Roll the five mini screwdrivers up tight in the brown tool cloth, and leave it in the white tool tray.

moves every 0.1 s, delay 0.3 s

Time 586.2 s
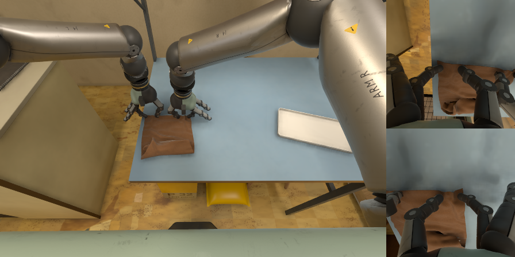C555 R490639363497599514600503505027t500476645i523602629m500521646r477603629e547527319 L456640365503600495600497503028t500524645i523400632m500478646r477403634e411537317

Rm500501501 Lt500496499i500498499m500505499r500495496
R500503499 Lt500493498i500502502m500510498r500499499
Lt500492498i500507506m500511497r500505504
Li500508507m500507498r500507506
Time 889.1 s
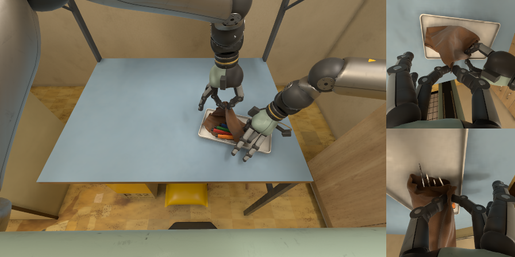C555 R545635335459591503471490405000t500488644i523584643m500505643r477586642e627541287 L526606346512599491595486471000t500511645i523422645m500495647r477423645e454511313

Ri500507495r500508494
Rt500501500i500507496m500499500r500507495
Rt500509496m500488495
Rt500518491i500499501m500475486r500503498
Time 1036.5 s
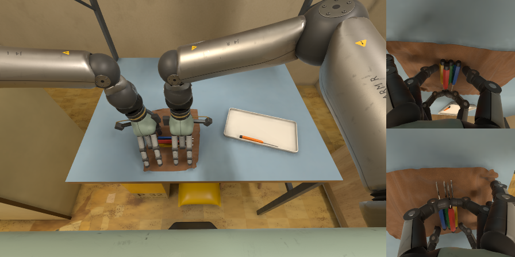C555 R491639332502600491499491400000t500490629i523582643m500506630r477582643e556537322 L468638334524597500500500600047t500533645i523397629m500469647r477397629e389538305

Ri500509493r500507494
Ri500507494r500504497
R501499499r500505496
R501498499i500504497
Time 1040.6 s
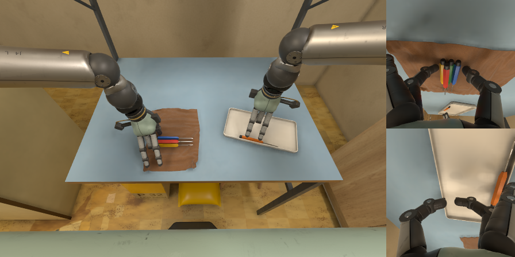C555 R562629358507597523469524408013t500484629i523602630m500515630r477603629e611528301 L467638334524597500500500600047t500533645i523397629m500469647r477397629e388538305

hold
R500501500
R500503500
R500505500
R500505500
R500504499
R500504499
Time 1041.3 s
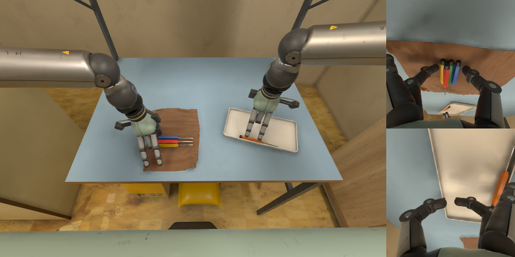C555 R562630358507597523469524408013t500484629i523602630m500515630r477603629e610528302 L467638334524597500500500600047t500533645i523397629m500469647r477397629e388538305

R500504499
R500504499
hold
R500499499
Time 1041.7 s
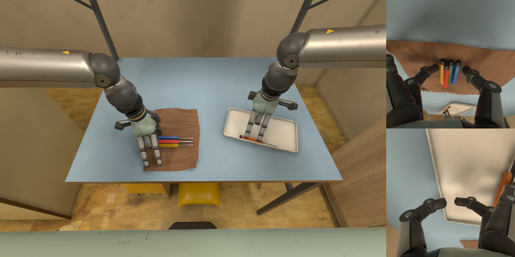C555 R562632358507597523469524408013t500484629i523602630m500515630r477603629e610530302 L467638334524597500500500600047t500533645i523397629m500469647r477397629e388538305

Ri500501499
hold
Ri500504496
hold
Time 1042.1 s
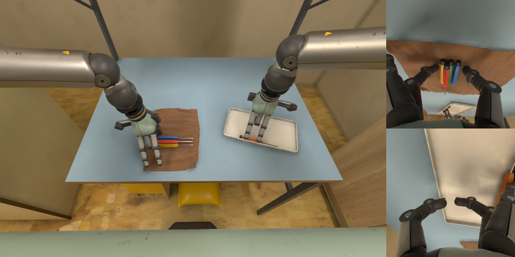C555 R562633358507597522469524408013t500484629i523602630m500515630r477603629e610530303 L467638334524597500500500600047t500533645i523397629m500469647r477397629e388538305

hold
Ri500501499
R500500501501500499500
R501500504
R502500506i500501499
R503501508
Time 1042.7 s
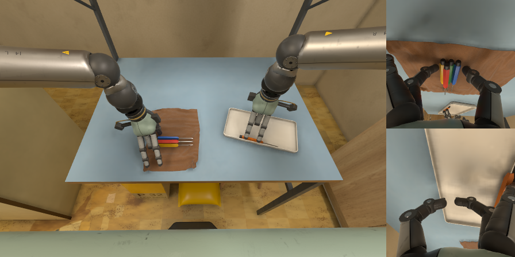C555 R562633359507597523469524408013t500484629i523603629m500515630r477603629e610530302 L467638334524597500500500600047t500533645i523397629m500469647r477397629e388538305

R504501510
R504501511i500501499
R504500511i500499500
R504499512501501500500
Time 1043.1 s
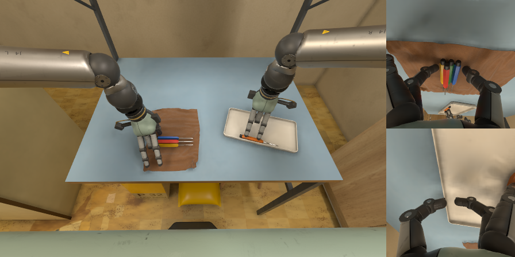C555 R563634362508597523469524408013t500484629i523603629m500515630r477604628e609531303 L467638334524597500500500600047t500533645i523397629m500469647r477397629e388538305

R504499512i500501499
R505499511500501500500i500502498
R504499508500502500500i500502498
R503499505i500504497
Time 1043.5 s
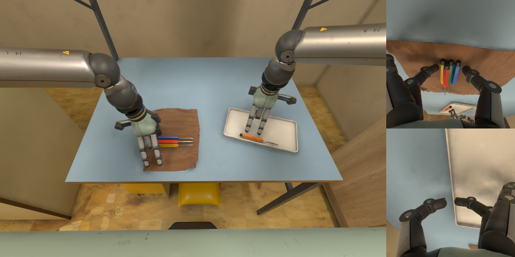C555 R565634367508597523468525408013t500484629i523600632m500515630r477603629e608532304 L467638334524597500500500600047t500533645i523397629m500469647r477397629e388538305

R502499502500501500500
hold
Ri500501499
hold
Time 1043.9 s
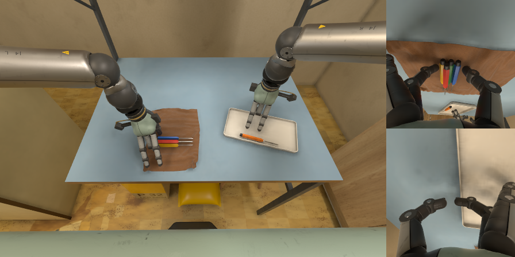C555 R567634371509597523467524409013t500484629i523600631m500515630r477603629e607532305 L467638334524597500500500600047t500533645i523397629m500469647r477397629e388538305

R499498498
R498494496
R497491493501499500500
R495491487
R494493482500498500500
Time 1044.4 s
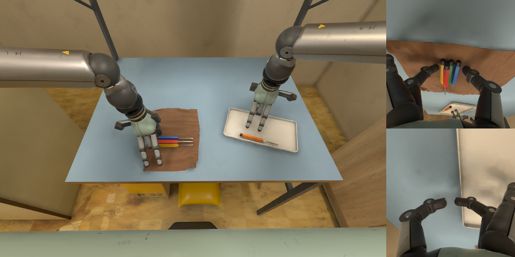C555 R567634371509597523466524409013t500484629i523603629m500515630r477603629e607532305 L467638334524597500500500600047t500533645i523397629m500469647r477397629e388538305

R493496478
R493499477500499500500e502496497
R494502483
R496504490
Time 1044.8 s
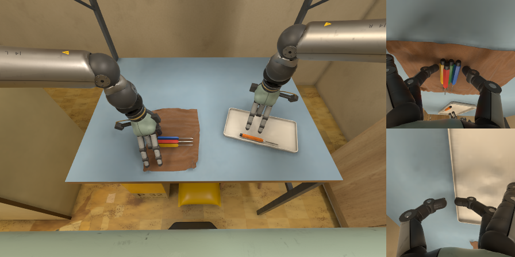C555 R565631366508597524468525409013t500484629i523602629m500515630r477603629e609530303 L467638334524597500500500600047t500533645i523397629m500469647r477397629e388538305

hold
hold
R500499499
hold
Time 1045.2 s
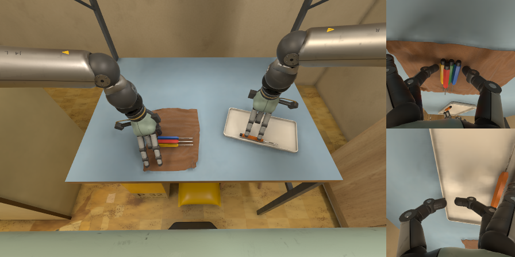C555 R563632359508597524469525408013t500484629i523602629m500515630r477603629e610529302 L467638334524597500500500600047t500533645i523397629m500469647r477397629e388538305

hold
R500501499
R500503499
R500504499499499500500
R500504499
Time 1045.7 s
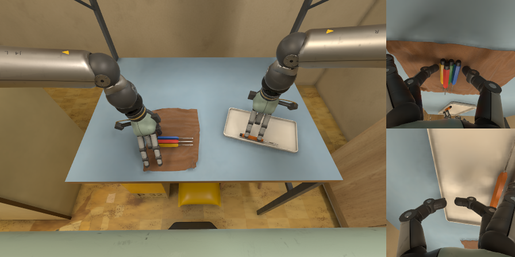C555 R562632359508597524469525408013t500484629i523602629m500515630r477603629e610530302 L467638334524597500500500600047t500533645i523397629m500469647r477397629e388538305

R500504499
R500504499
hold
R500499499
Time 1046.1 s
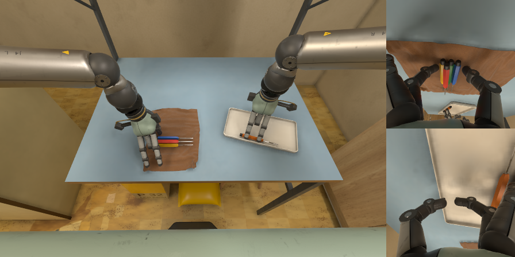C555 R562634359508597523469524408013t500484629i523602629m500515630r477603629e610530303 L467638334524597500500500600047t500533645i523397629m500469647r477397629e388538305

hold
hold
hold
hold
hold
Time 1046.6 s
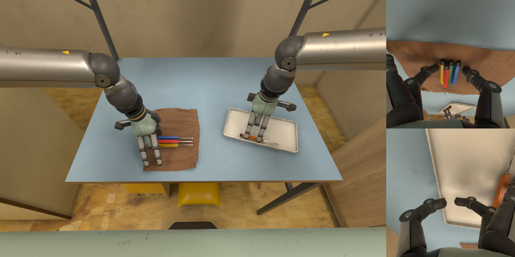C555 R562635359508597522469524408013t500484629i523603629m500515630r477603629e610531303 L467638334524597500500500600047t500533645i523397629m500469647r477397629e388538305

R501499501
R502499504501501500500
R502500506
R503501508
R504501511
R505500512500501500500
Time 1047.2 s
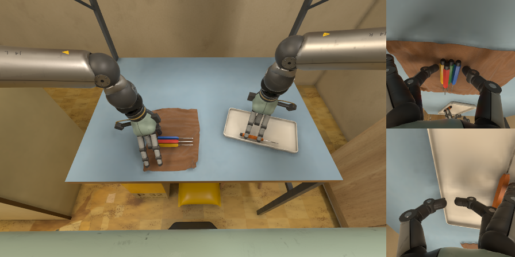C555 R563634360508597523469524408013t500484629i523603629m500515630r477603629e610531303 L467638334524597500500500600047t500533645i523397629m500469647r477397629e388538305

R505499512
R504498512
R503499509
R502499505501501500500
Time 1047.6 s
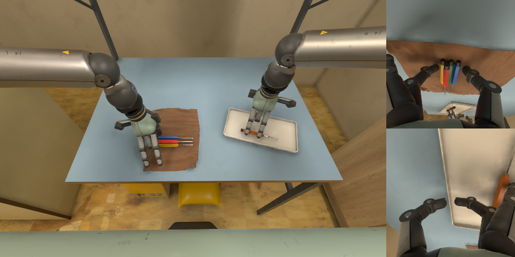C555 R565635365508597523468524408013t500484629i523603629m500515630r477603629e609532304 L467638334524597500500500600047t500533645i523397629m500469647r477397629e388538305

hold
R500499500500500500500
hold
hold
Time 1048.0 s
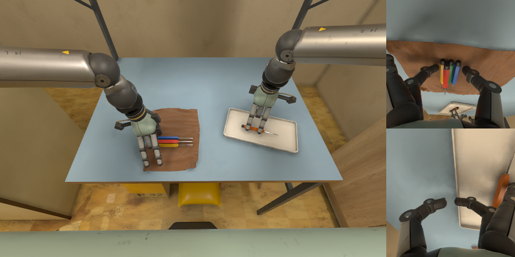C555 R566635369508597523467524409013t500484629i523603629m500515630r477603629e608532305 L467638334524597500500500600047t500533645i523397629m500469647r477397629e388538305

R500495498
R499491497
R499489496
R500490494
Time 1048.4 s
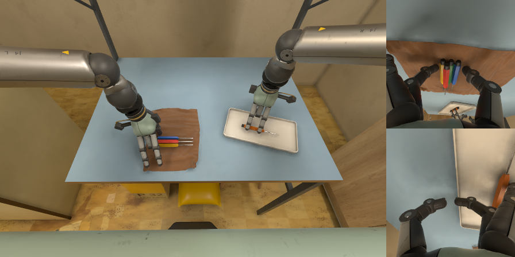C555 R566635369508597523467524409013t500484629i523603629m500515630r477603629e607532305 L467638334524597500500500600047t500533645i523397629m500469647r477397629e388538305

R504492486495500501500
R507495477490500503500
R509497473489500504500
R510499472489500504500e509498492
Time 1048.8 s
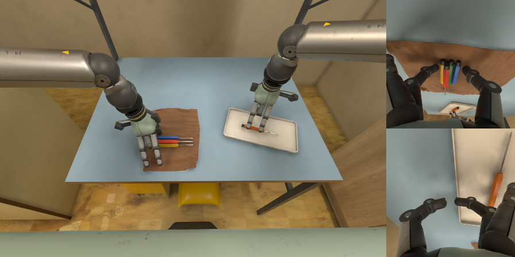C555 R566631368508597523467524409013t500484629i523603629m500515630r477603629e609531304 L467638334524597500500500600047t500533645i523397629m500469647r477397629e388538305

R509503475491500503500
R506506478494500502500
R505509479495500502500
R505510480495500502500
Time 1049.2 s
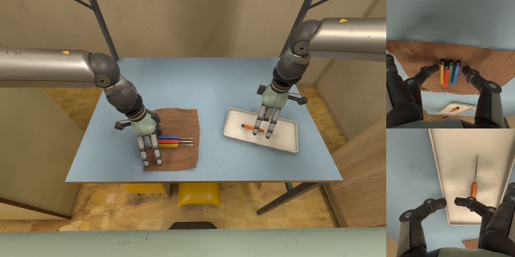C555 R570630357503600508466509406013t500484629i523603629m500515630r477603629e613530300 L467638334524597500500500600047t500533645i523397629m500469647r477397629e388538305

R506510480495500501500
R505508481495499501500
R503505488
hold
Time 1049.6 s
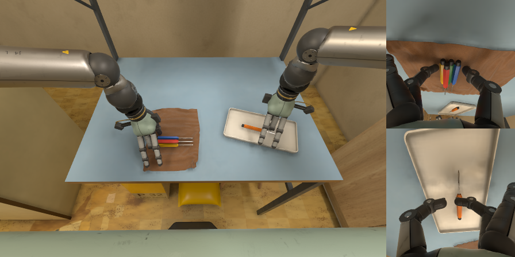C555 R572634348500600500466500406013t500484629i523603629m500515630r477603629e617532297 L467638334524597500500500600047t500533645i523397629m500469647r477397629e388538305

hold
hold
R499500499
R499502499
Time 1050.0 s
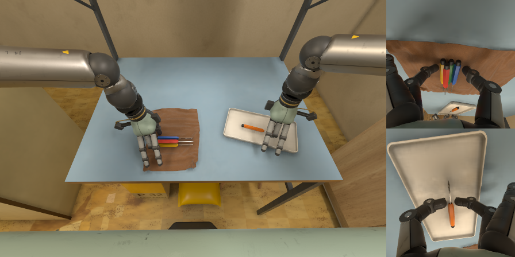C555 R574637343499600495467495406013t500484629i523603629m500515630r477603629e619533295 L467638334524597500500500600047t500533645i523397629m500469647r477397629e388538305

R498504500
R498504500
R499504500
R500504499500501500500
R500504499
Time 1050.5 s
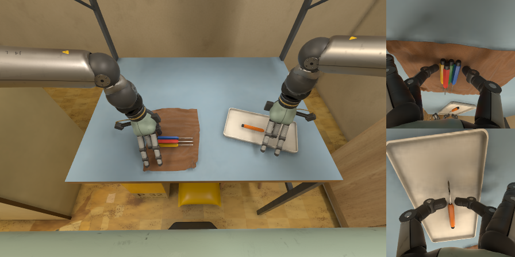C555 R573638343499600495467495406013t500484629i523603629m500515630r477603629e618534296 L467638334524597500500500600047t500533645i523397629m500469647r477397629e388538305

R500503499
R500503499
R500504499
R499504499
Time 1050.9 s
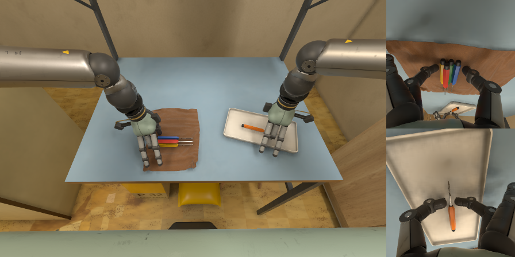C555 R573640343499600495466495406013t500484629i523603629m500515630r477603629e618535297 L467638334524597500500500600047t500533645i523397629m500469647r477397629e388538305

R499502499
hold
R500499499t500499501
hold
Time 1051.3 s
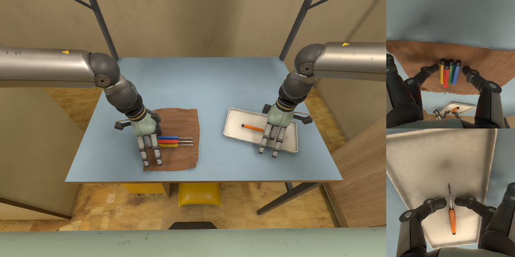C555 R573642343499600495466495406013t500484629i523603629m500515630r477603629e618536297 L467638334524597500500500600047t500533645i523397629m500469647r477397629e388538305

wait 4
Rt500503500m500497500
Rt500505500m500495500
hold
Rt500504500m500495500
Rt500503500m500495500
Rt500503500m500495500
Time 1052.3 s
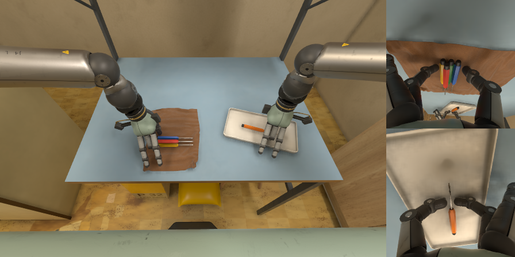C555 R573642343499600495466495406010t500485629i523603629m500513631r477603629e618536297 L467638334524597500500500600047t500533645i523397629m500469647r477397629e388538305

Rt500504500m500495500
Rt500499500m500499499
Rt500501499i500497502m500497497r500498502
Rt500501498i500494505m500495496r500494505
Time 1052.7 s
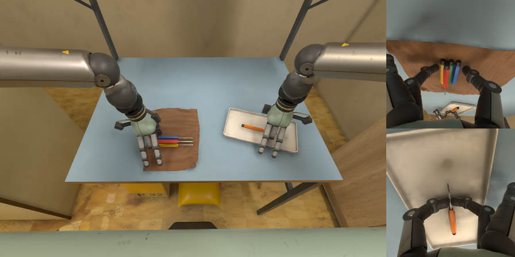C555 R573642343499600495466495406001t500489629i523603629m500507631r477603629e618536297 L467638334524597500500500600047t500533645i523397629m500469647r477397629e388538305

Rt500503498i500494505r500494505
Ri500494505m500496498r500494505
Ri500494505m500497499r500494505
Ri500493505r500494505
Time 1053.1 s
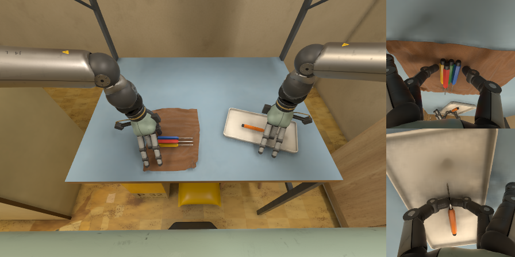C555 R573642343499600495466495406000t500490629i523600631m500506630r477601630e618536297 L467638334524597500500500600047t500533645i523397629m500469647r477397629e388538305

Ri500493504r500494504
R500498499i500495503r500497502
R499494499i500495503
R499490498500499500500i500494503r500497502 L500499498
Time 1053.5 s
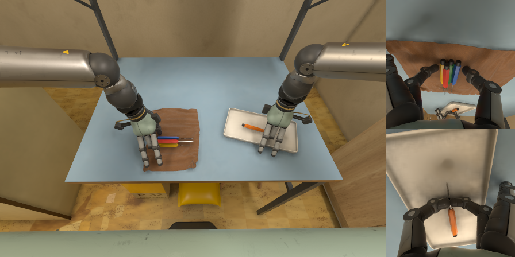C555 R573642343499600495466495406000t500490628i523593637m500505629r477594636e618536297 L467638334524597500500500600047t500533645i523397629m500469647r477397629e388538305

R498487498
R494485498500497500500i500496502 L499499498
R488484498499495500500
R480485498499491501500m500496499 L500500498
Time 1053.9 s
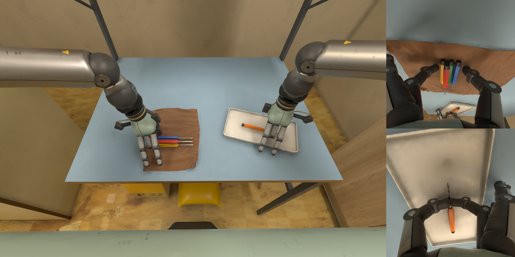C555 R573640343498600495467495406000t500491628i523586641m500505630r477591639e618535297 L467638334524597500500500600047t500533645i523397629m500469647r477397629e388538305

R470488497499487501500 L500500498
R461493495498486500500
R455497493499491500500
R452499492500495500500e469497521
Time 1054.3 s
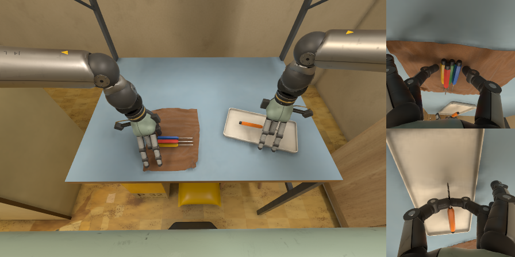C555 R568634343498600494475494403000t500491628i523582643m500505630r477588641e616532298 L467638334524597500500500600047t500533645i523397629m500469647r477397629e388538305

R453499492500496500500e467497520
R452499492499496501500e467499519 L500499498
R453500492499496501500
R453500492500496500500
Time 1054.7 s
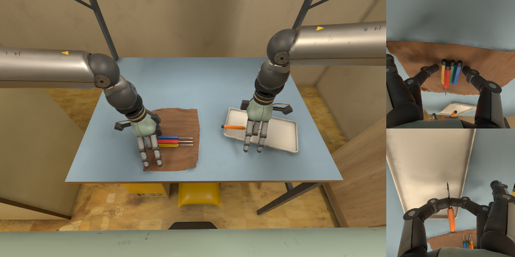C555 R549632340499600492489492401000t500490628i523582643m500504630r477588641e605530306 L467638333524597500500500600047t500533645i523397629m500469647r477397629e388538305

R452501492500496500500
R454500493500497501500
R458500493500498501500
R462501495500498501500
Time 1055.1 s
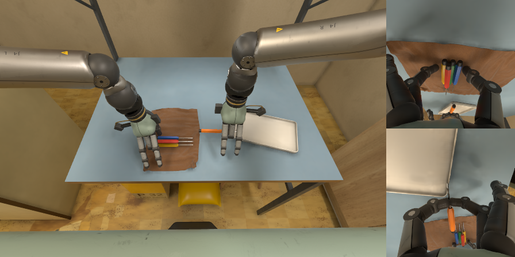C555 R528632337500600491495491400000t500490628i523582643m500504630r477588641e590530314 L467638333524597500500500600047t500533645i523397629m500469647r477397629e388538305

R466501497e466501506
R469502499
R470502500
R474502499
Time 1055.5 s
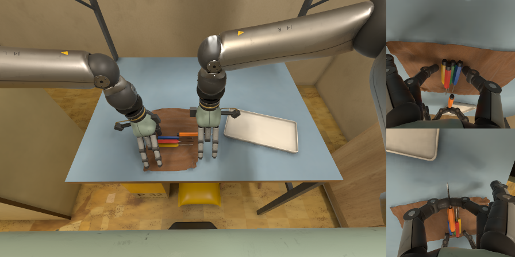C555 R512633335500600491499491400000t500490628i523582643m500504630r477588641e575532319 L468638333524597500500500600047t500533645i523397629m500469647r477397629e388538305

R480502499
R486502499
R490503499
R493502499
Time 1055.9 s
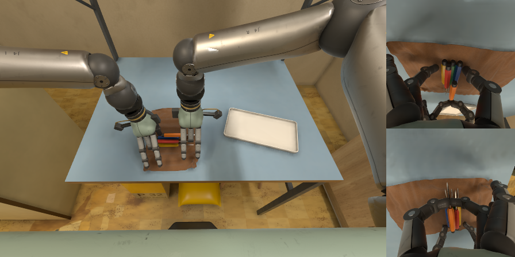C555 R496634335499600491500491400000t500490628i523582643m500504630r477588641e562533321 L468638333524597500500500600047t500533645i523397629m500469647r477397629e388538305

hold
hold
hold
hold
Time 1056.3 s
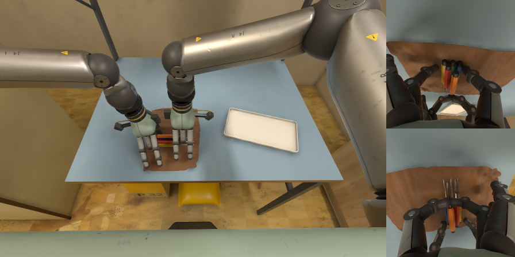C555 R491635335499600491500491400000t500490628i523582643m500504630r477588641e557534321 L468638333524597500500500600047t500533645i523397629m500469647r477397629e388538305

hold
R502500499
hold
hold
R502499499
